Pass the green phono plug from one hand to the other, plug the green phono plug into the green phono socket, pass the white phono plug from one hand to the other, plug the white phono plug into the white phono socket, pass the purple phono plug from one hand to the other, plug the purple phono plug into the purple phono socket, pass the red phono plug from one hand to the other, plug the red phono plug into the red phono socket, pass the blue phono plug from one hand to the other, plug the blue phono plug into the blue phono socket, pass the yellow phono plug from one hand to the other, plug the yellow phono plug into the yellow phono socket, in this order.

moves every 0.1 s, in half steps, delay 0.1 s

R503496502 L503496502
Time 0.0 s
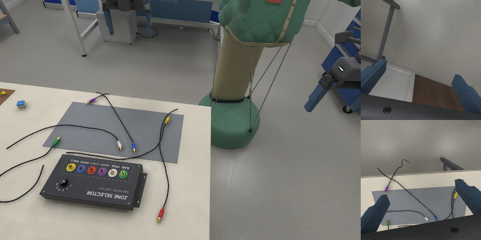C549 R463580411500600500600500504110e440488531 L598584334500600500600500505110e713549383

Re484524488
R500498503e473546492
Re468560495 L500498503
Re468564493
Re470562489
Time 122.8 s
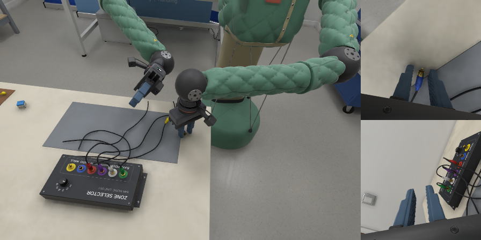C549 R472602352468500405446582518018e422557501 L511640354499600500416500446025e634585390

R502496501499500502506 L502496501500500500474
hold
hold
hold
hold
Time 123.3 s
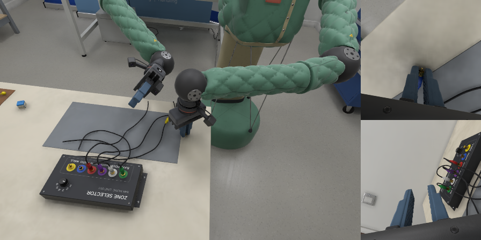C549 R472602351468500405446582518024e422557501 L511640354500600500416500446010e634585390

hold
L503492502
L503482502
L498464499500496503500
L495444491504488508500
R511496499 L489424479509478517500
R529496492 L483414464515464529500
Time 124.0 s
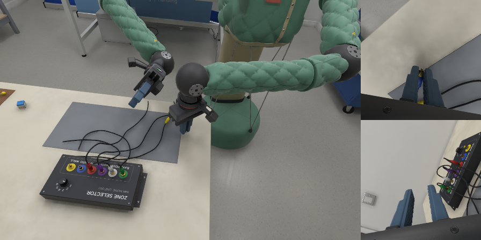C549 R472602351468500405445582518024e422557501 L511633353497600501418498442010e634582389

R558496477502500501500 L476414443522454537500
R588496462e514486384 L470424428526452541500e477512510
R599498451 L466434420528452539500
R589494448 L466444420530456536500
R566496455 L469450435527464531500
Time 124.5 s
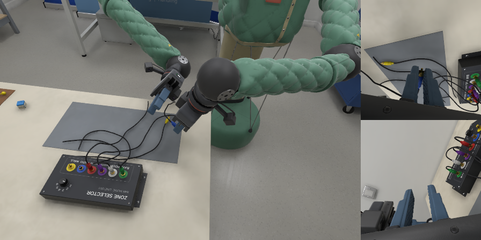C549 R491602342468500405445581518024e426554473 L502611334460590515453493412010e632581390

R531496466 L481466460517476521500
R509494482500500503500 L489478481509486512500
R502494494 L497488495
R504496501500500500500 L503494500
R503496502 L503496502
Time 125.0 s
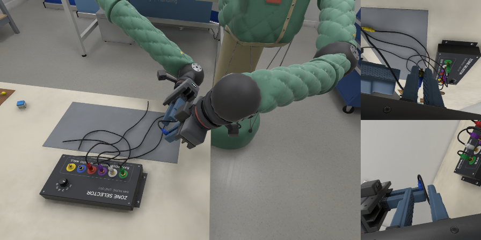C549 R497602335468500405444581519024e428553466 L498606326445582518468500405009e629581391

R502496501
L500496503
L503496502
hold
R503496502
